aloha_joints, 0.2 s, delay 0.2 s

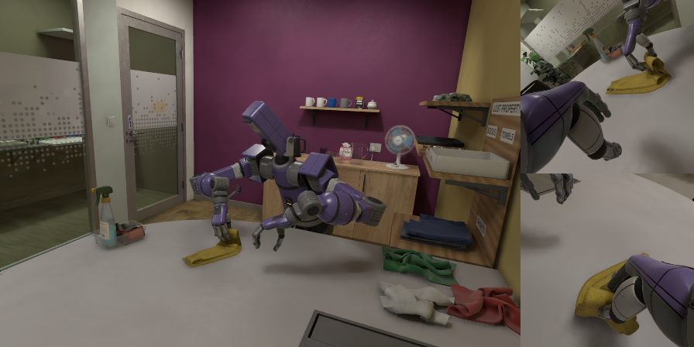R joints 103 35 -68 115 67 -78 57, 472 6 56, -32 18 -93, 88 41 -23, 11, tips 14 34 125, 21 60 126, 4 61 125, -13 55 121. L joints 86 72 -41 107 105 -61 -32, 518 253 114, 10 -15 -98, -54 83 -18, 47, tips 15 -16 125, 21 -78 126, 4 -78 126, -12 -79 121. Torso joints 267. Base. Camera 1330 910 617, -74 -64 -22, -66 75 4
[1.497, 1.264, -0.716, 1.862, 1.839, -1.071, -0.562, 0.49, 0.015, -0.016, 0.125, 0.021, -0.078, 0.126, 0.004, -0.078, 0.126, -0.012, -0.079, 0.121, 1.802, 0.608, -1.190, 2.010, 1.164, -1.363, 0.996, 0.12, 0.014, 0.034, 0.125, 0.021, 0.060, 0.126, 0.004, 0.061, 0.125, -0.013, 0.055, 0.121, 0.267, 0.000, 0.000, 0.000]

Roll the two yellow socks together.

[1.497, 1.264, -0.716, 1.862, 1.839, -1.070, -0.562, 0.48, 0.015, -0.016, 0.125, 0.021, -0.077, 0.125, 0.004, -0.078, 0.125, -0.012, -0.079, 0.121, 1.853, 0.516, -1.200, 1.863, 1.229, -1.495, 1.106, 0.07, 0.015, 0.037, 0.124, 0.020, 0.057, 0.125, 0.004, 0.060, 0.125, -0.013, 0.054, 0.121, 0.267, 0.000, 0.000, 0.000]
